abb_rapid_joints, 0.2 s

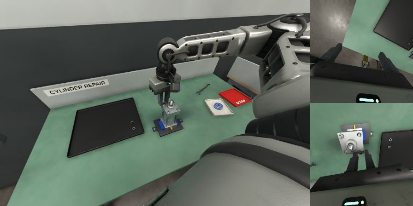R joints 113 64 -113 123 -83 82 61, 364 -255 161, 0 0 -100, 7 100 0, 21. L joints -31 133 36 112 123 -74 42, 395 257 253, 0 0 -100, 0 -100 0, 110. Torso joints 452. Base. Head -33 45. Camera 108 -44 478, 59 -39 -71, -54 -84 0
T_ROB_R: MoveAbsJ [112.7,64.1,-113.3,122.8,-83.2,82.4,60.6], vmax, fine, tool0;
T_ROB_R: g_MoveTo 20.5;
T_ROB_L: MoveAbsJ [-31.4,133.3,35.9,111.6,122.8,-74.4,41.8], vmax, fine, tool0;
T_ROB_L: g_MoveTo 110.0;
Set_torso [452.0];
Set_base [0.0,0.0,0.0];
Set_head [-33.0,44.9];

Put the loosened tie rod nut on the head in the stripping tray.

T_ROB_R: MoveAbsJ [112.3,64.6,-112.8,123.0,-83.5,82.8,81.9], vmax, fine, tool0;
Set_head [-32.9,44.9];
